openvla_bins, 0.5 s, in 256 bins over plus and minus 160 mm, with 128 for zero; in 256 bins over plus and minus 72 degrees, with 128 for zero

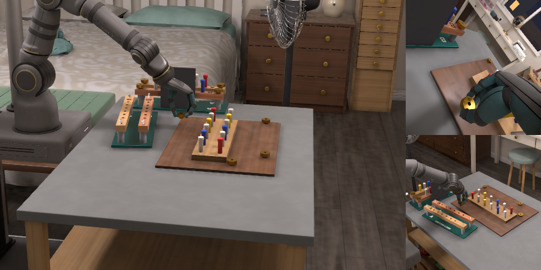R -64 -64 1968, -3 94 34, 98 -4 20, 18, tips 13 24 104, 18 56 105, 3 54 105. Base. Camera 662, 2 -94 -34

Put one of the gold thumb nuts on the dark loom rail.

110 111 143 129 93 116 11 128 128 128 128 128 128 128 128 128 128 128 128
